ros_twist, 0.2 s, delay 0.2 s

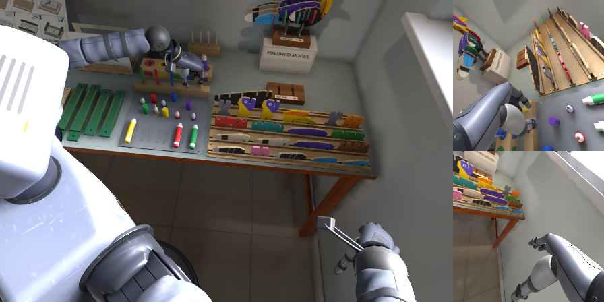R 436 -427 995, 0 0 -100, 100 0 0, 96, tips 15 -12 123, 21 106 124, 4 106 125, -13 107 122, -28 104 102. L 597 278 891, 0 5 -100, -86 50 3, 12, tips 15 -28 125, 15 -67 126, 6 -44 72, -10 -40 65, -22 -39 59. Base. Camera 79 -320 1649, 44 34 -83, 69 -72 6

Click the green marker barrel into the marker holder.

right_twist: {linear: {x: 0.000, y: 0.000, z: 0.000}, angular: {x: 0.00, y: 0.00, z: 0.00}}
right_gripper: {position: 0.096}
right_thumb: {thumb_x: 0.000, thumb_y: 0.000, thumb_z: 0.000}
right_index: {index_x: 0.000, index_y: 0.000, index_z: 0.000}
right_middle: {middle_x: 0.000, middle_y: 0.000, middle_z: 0.000}
right_ring: {ring_x: 0.000, ring_y: 0.000, ring_z: 0.000}
right_little: {little_x: 0.000, little_y: 0.000, little_z: 0.000}
left_twist: {linear: {x: -0.120, y: -0.152, z: -0.107}, angular: {x: 0.00, y: 0.08, z: -0.59}}
left_gripper: {position: 0.012}
left_thumb: {thumb_x: -0.001, thumb_y: 0.005, thumb_z: 0.000}
left_index: {index_x: 0.000, index_y: 0.000, index_z: 0.000}
left_middle: {middle_x: 0.000, middle_y: 0.000, middle_z: 0.000}
left_ring: {ring_x: 0.000, ring_y: 0.000, ring_z: 0.000}
left_little: {little_x: 0.000, little_y: 0.000, little_z: 0.000}
cmd_vel: {linear: {x: 0.000, y: 0.000}, angular: {z: 0.00}}
